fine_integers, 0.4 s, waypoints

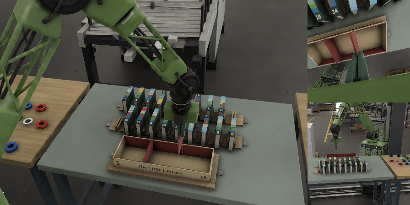R 758 -161 151, 0 0 -100, 59 -81 0, 2. Base. Camera 199 -758 933, 48 64 -61, 77 -63 -6
75826,-16089,15074,-29868,-9728,-52,203,0,0,0

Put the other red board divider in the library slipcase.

74609,-16104,11406,-29814,-9719,29,0,-1,-2,-1
